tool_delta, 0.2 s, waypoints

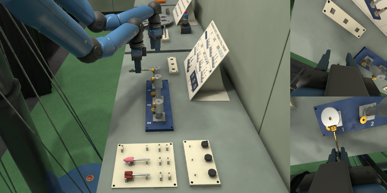R -65 582 1079, 0 100 0, -2 0 -100, 17. L 30 565 1288, 0 100 0, 37 0 -93, 52. Base. Camera 707, -3 57 82, 100 5 0

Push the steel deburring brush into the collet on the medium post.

R504499500500500500483 L500500500 B500500500
